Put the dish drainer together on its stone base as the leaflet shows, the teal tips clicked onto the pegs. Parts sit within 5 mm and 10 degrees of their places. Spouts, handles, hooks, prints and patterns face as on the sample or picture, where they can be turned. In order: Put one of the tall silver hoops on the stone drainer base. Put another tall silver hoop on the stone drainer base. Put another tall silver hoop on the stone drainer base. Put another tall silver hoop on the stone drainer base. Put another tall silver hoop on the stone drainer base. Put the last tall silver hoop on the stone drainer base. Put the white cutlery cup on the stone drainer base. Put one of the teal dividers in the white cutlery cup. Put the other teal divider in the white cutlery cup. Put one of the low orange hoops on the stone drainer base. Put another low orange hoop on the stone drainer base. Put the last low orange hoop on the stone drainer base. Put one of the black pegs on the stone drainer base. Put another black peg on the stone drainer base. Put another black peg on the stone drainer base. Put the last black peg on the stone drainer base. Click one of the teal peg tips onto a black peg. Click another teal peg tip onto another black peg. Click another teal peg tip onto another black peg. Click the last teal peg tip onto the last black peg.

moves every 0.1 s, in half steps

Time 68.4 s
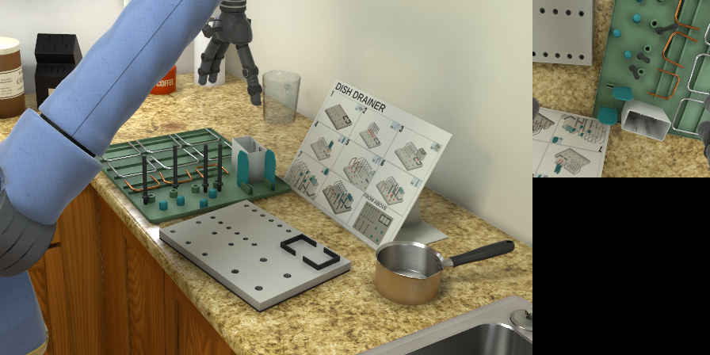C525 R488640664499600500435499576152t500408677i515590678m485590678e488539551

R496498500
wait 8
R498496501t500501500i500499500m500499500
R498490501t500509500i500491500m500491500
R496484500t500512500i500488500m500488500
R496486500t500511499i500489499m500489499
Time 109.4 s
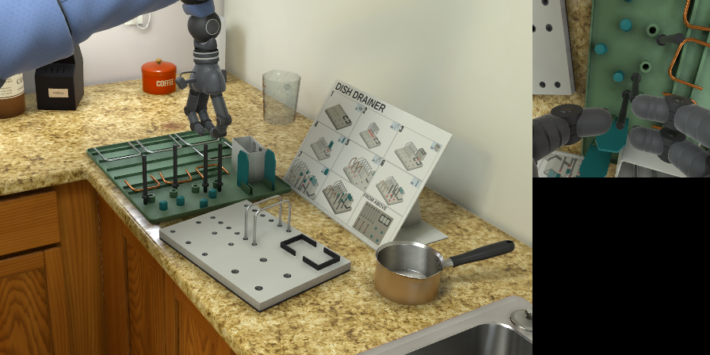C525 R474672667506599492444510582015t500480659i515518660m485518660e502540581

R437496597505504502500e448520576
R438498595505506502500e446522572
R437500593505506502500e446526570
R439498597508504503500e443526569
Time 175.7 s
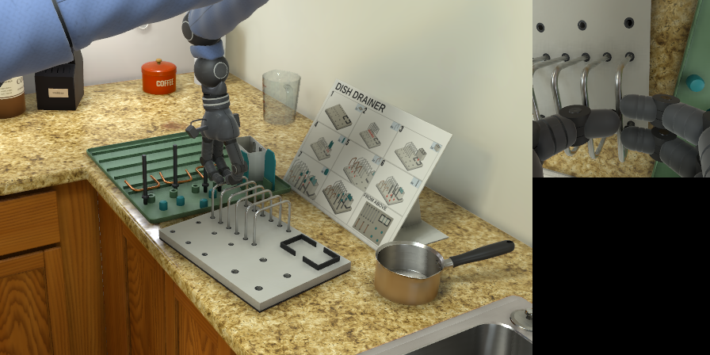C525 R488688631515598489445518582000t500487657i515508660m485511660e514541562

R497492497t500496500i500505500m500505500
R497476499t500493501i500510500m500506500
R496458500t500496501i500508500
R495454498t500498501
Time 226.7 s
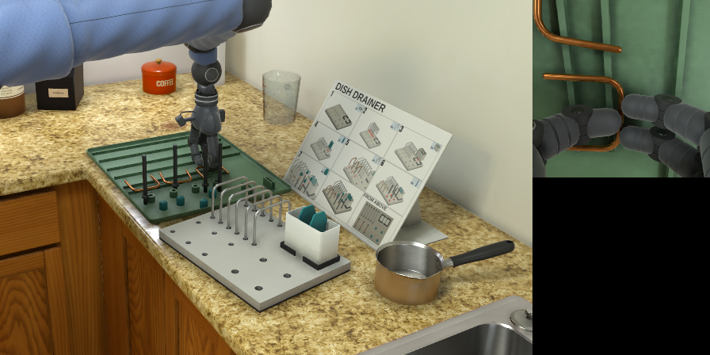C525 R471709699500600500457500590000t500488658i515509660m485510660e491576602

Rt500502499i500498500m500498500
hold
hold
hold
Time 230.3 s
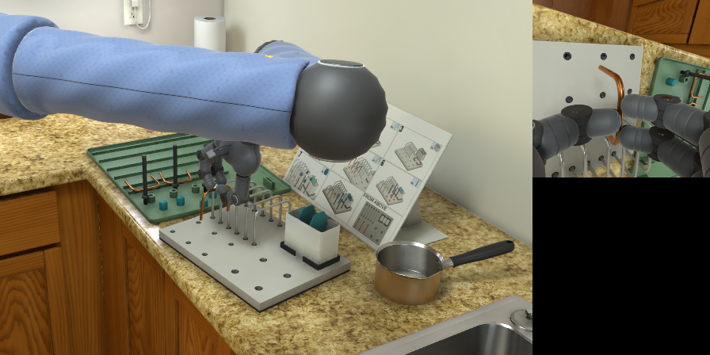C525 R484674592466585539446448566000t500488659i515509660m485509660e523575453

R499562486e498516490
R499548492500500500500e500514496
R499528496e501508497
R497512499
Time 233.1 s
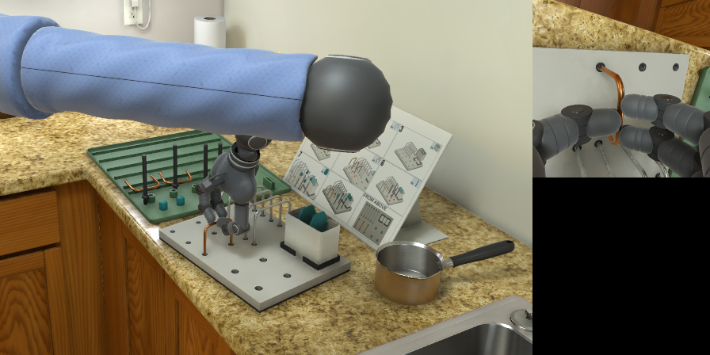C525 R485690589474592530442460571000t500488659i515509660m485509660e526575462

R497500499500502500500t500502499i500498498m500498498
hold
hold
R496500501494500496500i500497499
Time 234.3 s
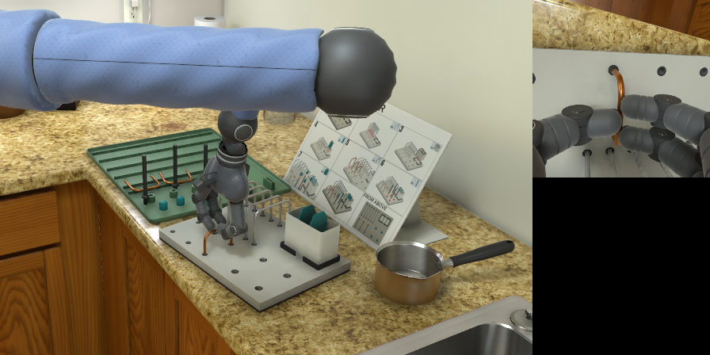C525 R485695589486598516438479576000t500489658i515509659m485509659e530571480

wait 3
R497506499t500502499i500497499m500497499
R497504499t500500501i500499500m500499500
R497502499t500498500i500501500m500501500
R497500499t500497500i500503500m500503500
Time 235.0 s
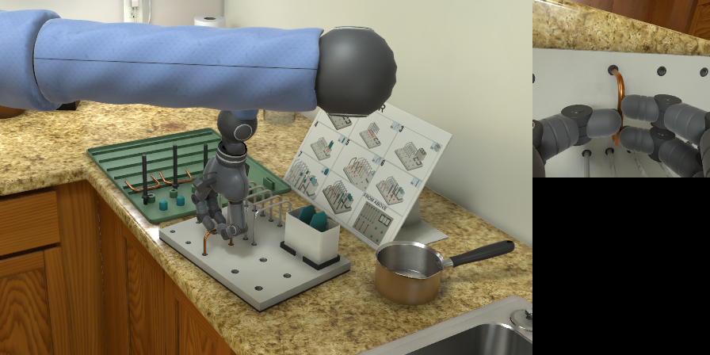C525 R485695589486598515438479576000t500488658i515509659m485509659e530571481

R497494499t500496500i500505500m500505500
R496484500t500494500i500508500m500507500
R493470503499500498500i500506501m500506501
R488460509
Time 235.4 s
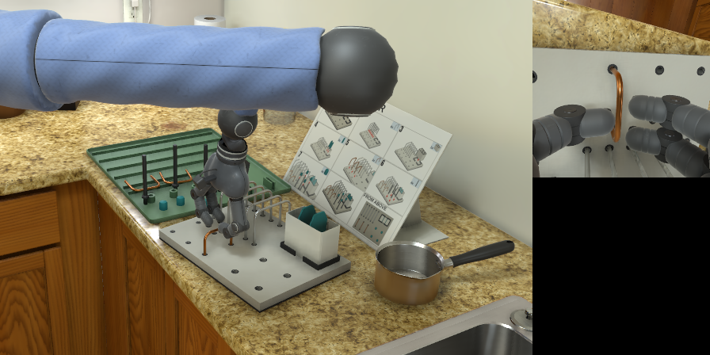C525 R485692589486598515438480576012t500482658i515516659m485516659e530570481

R483452522
R475452535497500499500e503474542
R465456552495502498500e506466575
R455462567494502496500e505464597
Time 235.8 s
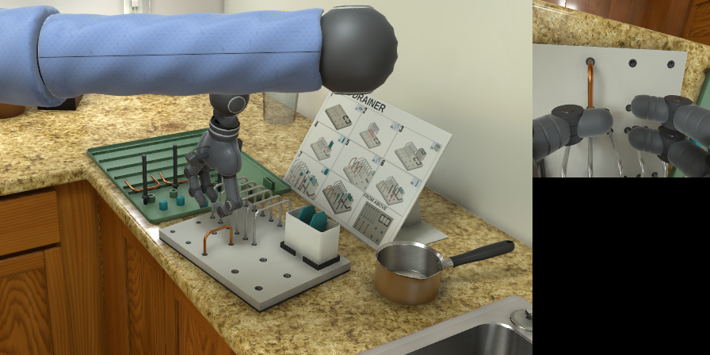C525 R481684595487598514438481576014t500481658i515517660m485517660e531565491

R448468576496502495500e499468614
R442470583496502495500e494470623
R442470587496500495500e486470630
R440472588494500496500e482476629
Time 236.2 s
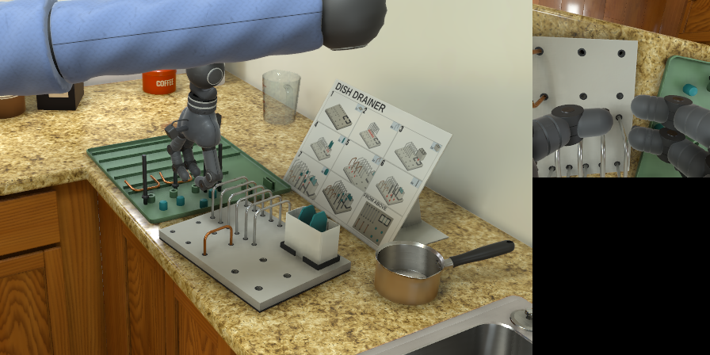C525 R471677611491599511439486578014t500481658i515517660m485517660e530557518

R440470588494502496500e477474623
R440472588496502495500e468474622
R442472587496502495500e462476618
R442474587496502495500e458478613
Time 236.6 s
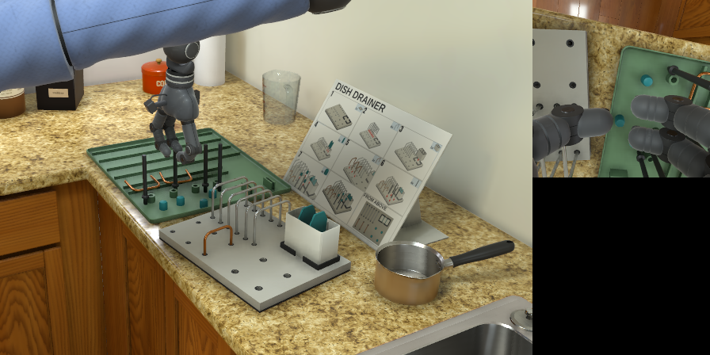C525 R457671632494600506439492579014t500481658i515517660m485517660e523551545

R440478588496502495500e452482613
R441486585496502495500e449490608
R445500579496502495500e449502601
R449516573496500495500e454510591
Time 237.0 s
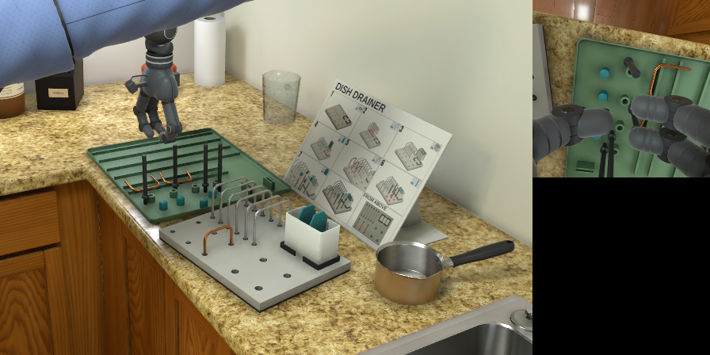C525 R446669651498600502440497580014t500481658i515517660m485518660e511548570

R457538560497500497500e458528581
R467556547e467540564
R476576533499502498500e478552549
R485584521e485560538
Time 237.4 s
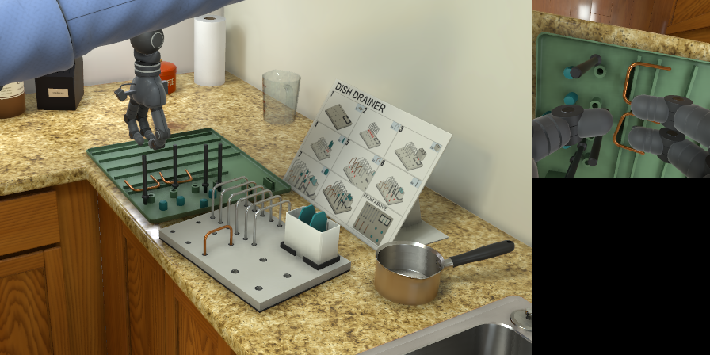C525 R439681661499600499441500580014t500481658i515517660m485518660e503554585

R490588508e494560524
R495580504
R496564500
R497548499
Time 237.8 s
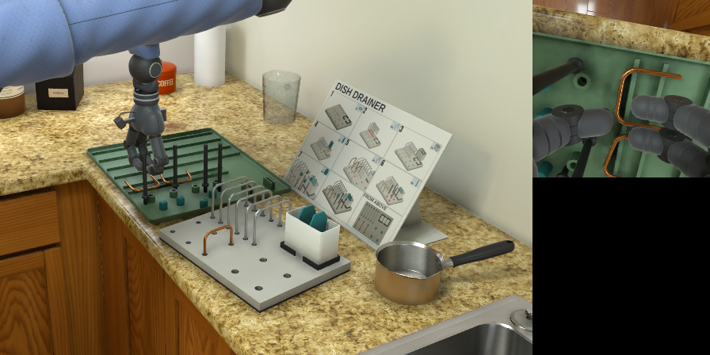C525 R438698663500600499441500581014t500481658i515517660m485518660e502566590

R497528499
R497514499
R497504499
hold
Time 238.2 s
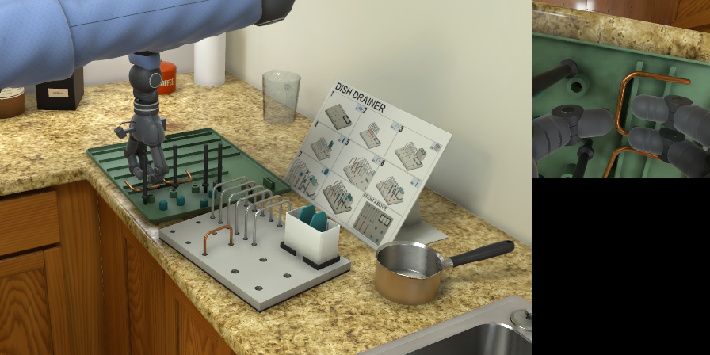C525 R438703663500600500441500581014t500481658i515517660m485518660e502569590

hold
R496506500500496500500
R496514500500494500500
R495518498500494500500
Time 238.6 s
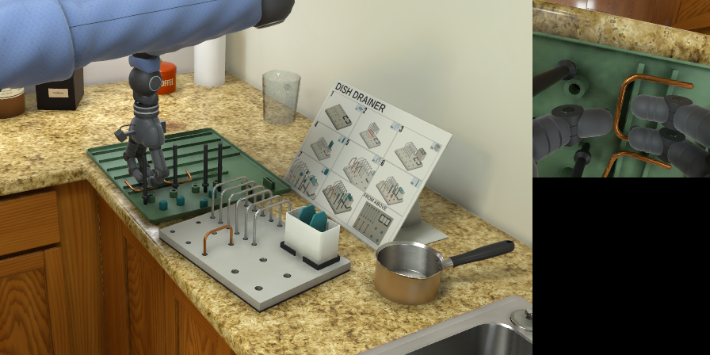C525 R438705663499600500439500579014t500481658i515517660m485518660e502570590

R497518497
R497516499501498497500
R497512499501498497500
R497506499e497504503
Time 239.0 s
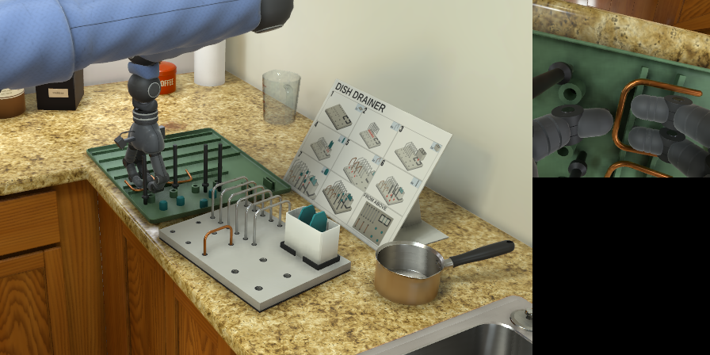C525 R437708662500600500437500578014t500481658i515517660m485518660e501572591

hold
hold
Rt500505500i500496500m500496500
Rt500506500
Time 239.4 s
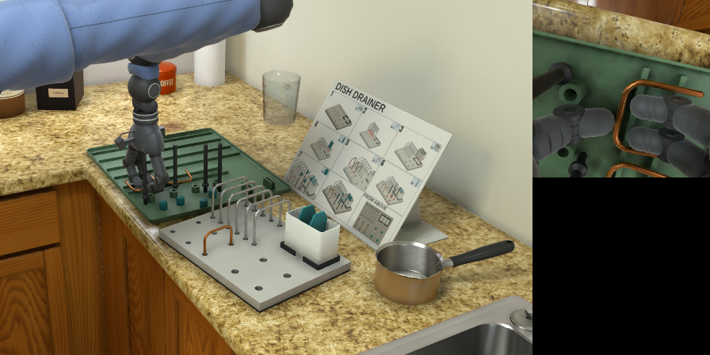C525 R437708662500600500437500578010t500484658i515516660m485516660e501572591

Ri500495500m500496500
Rt500504500i500495500m500496500
Ri500495500m500496500
Rt500503500i500495500m500496500
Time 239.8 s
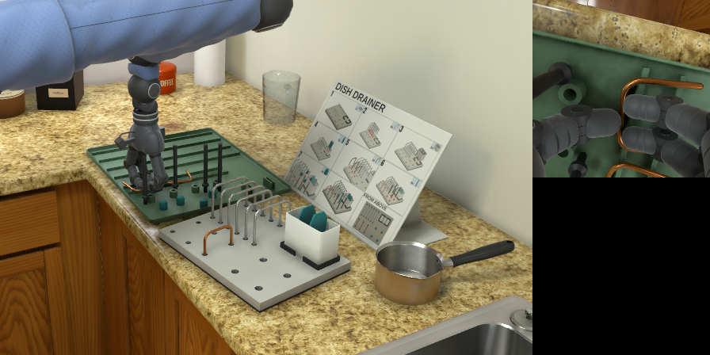C525 R437709662500600500437500578000t500488658i515510660m485511660e501572591

Rt500504500i500496500m500495500
Rt500500499i500500499m500501500
Rt500501498i500499498m500500499
R498500501
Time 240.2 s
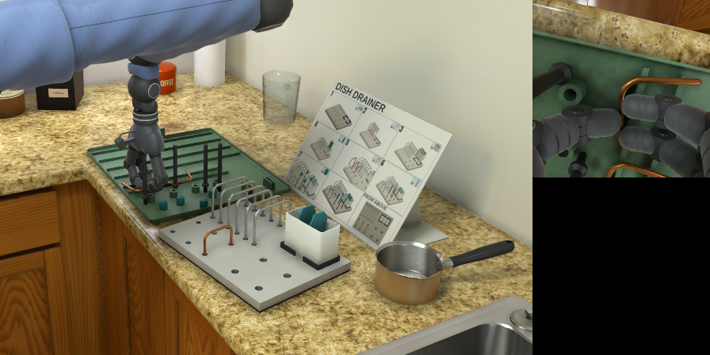C525 R437709662500600500437500578000t500489658i515510660m485510660e501572591

Rt500502499i500497499m500498499
hold
Rm500498500
Ri500498500
R497498499
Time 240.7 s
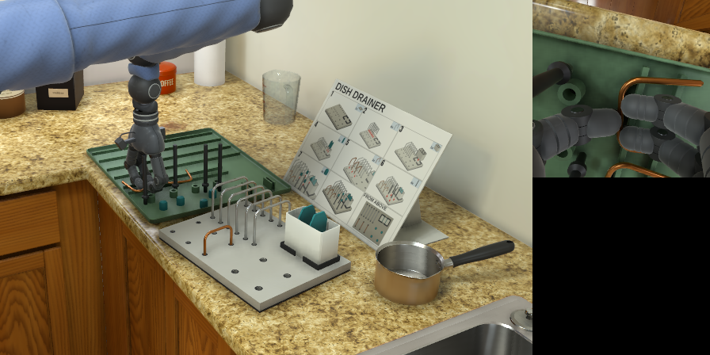C525 R438709663500600500437500578000t500488658i515509660m485509660e501572591

hold
hold
hold
hold
R497500499
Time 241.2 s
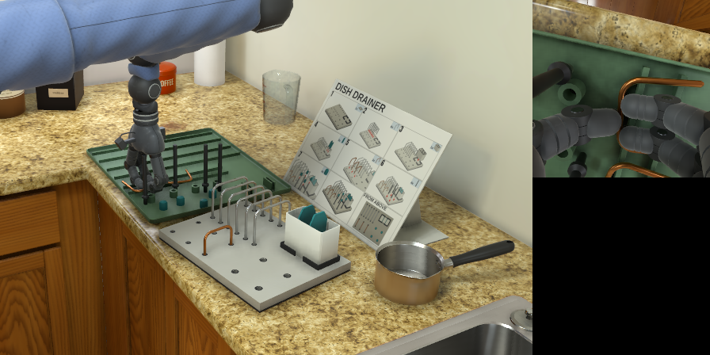C525 R438709663500600500437500578000t500488659i515509660m485509660e501572591

hold
hold
R497492499
R496482500
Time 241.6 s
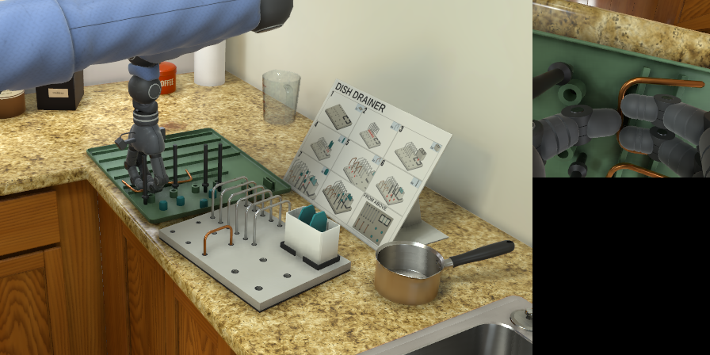C525 R438709662500600500437500578000t500488658i515509660m485509660e501572591

R496466501e503478497
R497450499e502466495
R499432498e505458490
R498420494e505452485
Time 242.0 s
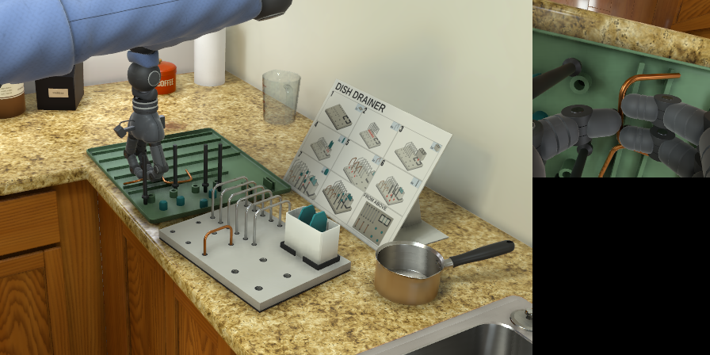C525 R438699662500600500437500578000t500488658i515509661m485510660e502566590

R499400496e505438481
R499396492497500499500e507438478
R504390488e502434478
R508390482495500498500e503430473
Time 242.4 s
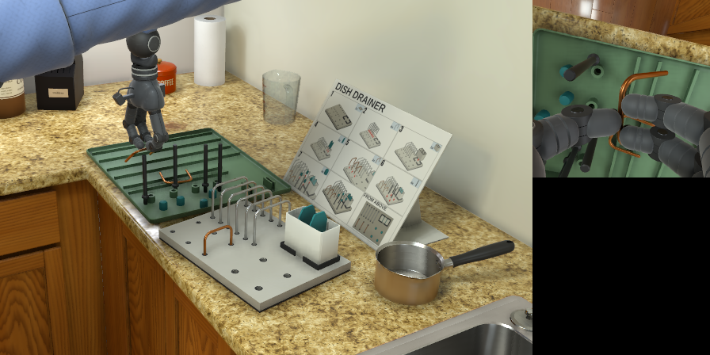C525 R438678661501600500437500578000t500488658i515509661m485510660e503551585

R513392473495500498500e503432469
R517396466494500496500e505436464
R525404454492500495500e504438462
R532414445489500494500e503436458
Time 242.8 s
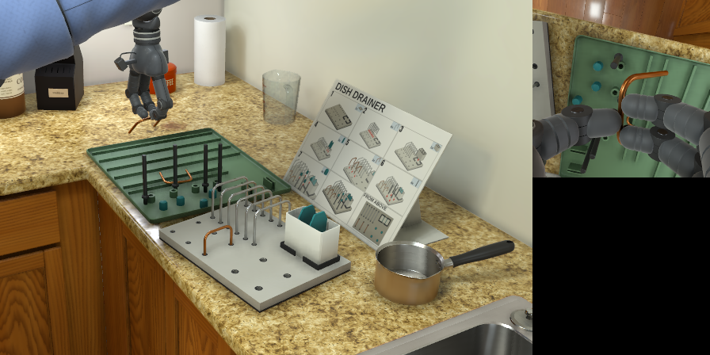C525 R442658655503600498437504578000t500488658i515509661m485510660e504536577

R537430436488500492500e492418458
R542446426486500491500e491418454
R547466417485500489500e483416457
R553482411485498489500e473406457
